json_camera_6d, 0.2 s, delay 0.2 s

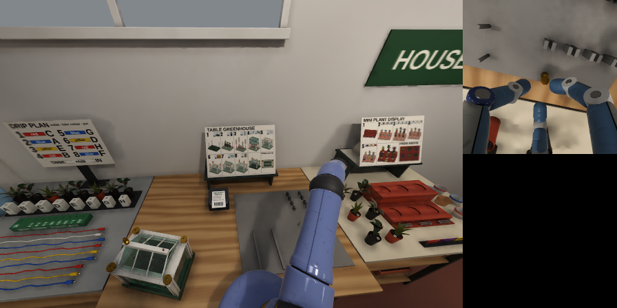R 500 259 872, 1 81 58, 19 -57 80, 28, tips 0 -22 147, 19 11 146, -19 11 147. Base. Camera 805, 0 -81 -58
{"arm": {"position": [0.500, 0.259, 0.872], "rotation": [-0.982, -0.105, 0.155, 0.187, -0.572, 0.799], "gripper": 0.028, "thumb": [0.000, -0.022, 0.147], "index": [0.019, 0.011, 0.146], "middle": [-0.019, 0.011, 0.147]}, "base": [0.000, 0.000, 0.000]}

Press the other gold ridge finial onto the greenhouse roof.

{"arm": {"position": [0.500, 0.258, 0.871], "rotation": [-0.982, -0.104, 0.155, 0.187, -0.573, 0.798], "gripper": 0.028, "thumb": [0.000, -0.021, 0.146], "index": [0.019, 0.011, 0.147], "middle": [-0.019, 0.011, 0.147]}, "base": [0.006, -0.006, 0.000]}
